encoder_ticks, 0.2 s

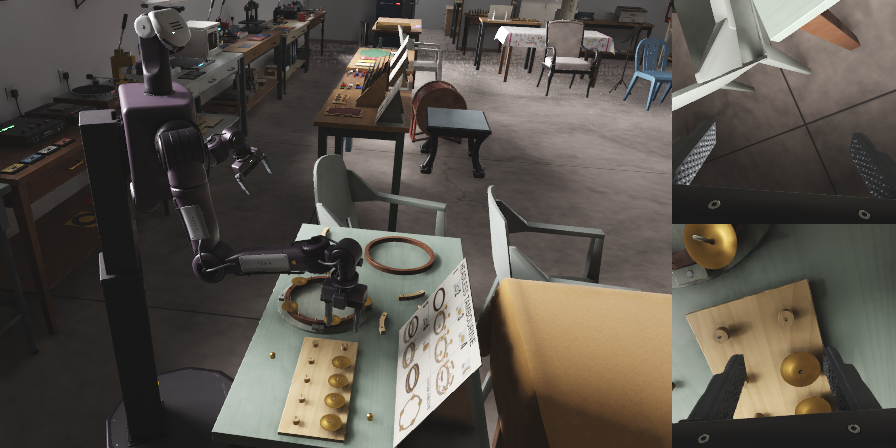R joints 6 8 33 96 11 -106 86, 410 -477 104, 0 0 -100, 76 -65 0, 63. L joints -21 -6 16 137 -2 -87 -79, 399 319 195, 46 13 -88, -78 -41 -47, 110. Torso joints 827. Base. Camera -60 -1523 973, 35 82 -45, 93 -37 3
2121,2134,2419,3144,2174,844,3030,63,1811,1975,2226,3610,2027,1059,1150,110,827,0,0,2048

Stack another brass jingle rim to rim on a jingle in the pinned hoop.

2133,2151,2482,3096,2163,872,2975,63,1811,1976,2226,3610,2027,1059,1151,110,827,0,0,2048
